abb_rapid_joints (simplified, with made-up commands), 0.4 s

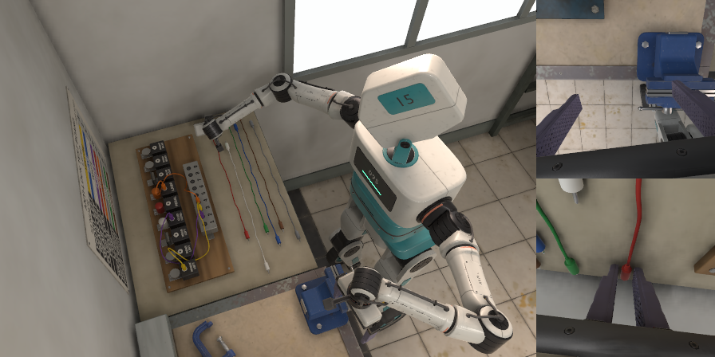R joints 59 65 -77 65 40 -84 -69, 425 -715 17, -14 -69 -71, 98 -20 0, 21. L joints 125 61 -102 108 112 -103 48, 399 300 281, 0 0 -100, 0 -100 0, 128. Torso joints 398. Base. Camera 742 540 1576, -22 -48 -85, -89 45 -2
T_ROB_R: MoveAbsJ [58.8,65.2,-76.7,65.4,40.3,-84.1,-68.9], v10, fine, tool0;
T_ROB_R: g_MoveTo 20.7;
T_ROB_L: MoveAbsJ [124.9,61.0,-101.7,107.9,111.9,-102.8,47.7], v10, fine, tool0;
T_ROB_L: g_MoveTo 128.0;
Set_torso [398.3];
Set_base [0.0,0.0,0.0];

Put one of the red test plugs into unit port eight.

T_ROB_R: MoveAbsJ [59.5,65.7,-76.4,66.6,40.3,-85.2,-69.2], v30, fine, tool0;
T_ROB_R: g_MoveTo 0.0;
